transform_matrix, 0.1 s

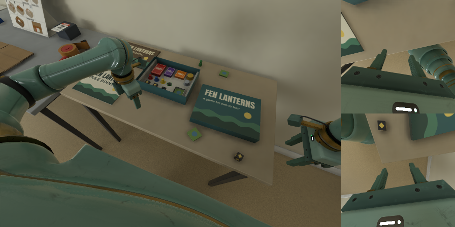R 385 -294 131, 1 0 -100, 100 1 1, 60. L 384 288 131, 0 0 -100, -50 -87 0, 60. Base. Camera 128 23 564, 49 20 -85, 37 -93 0
right matrix: -0.009 1.000 0.010 0.385 1.000 0.009 -0.004 -0.294 -0.004 0.010 -1.000 0.131; gripper: 0.060
left matrix: 0.867 -0.499 -0.001 0.384 -0.499 -0.867 0.001 0.288 -0.001 -0.001 -1.000 0.131; gripper: 0.060
base: 0.000 0.000 0.000

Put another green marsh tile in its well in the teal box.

right matrix: -0.009 1.000 0.009 0.385 1.000 0.009 -0.007 -0.293 -0.007 0.009 -1.000 0.132
left matrix: 0.867 -0.499 -0.001 0.385 -0.499 -0.867 0.001 0.290 -0.001 -0.001 -1.000 0.131
base: -0.015 -0.015 -0.053
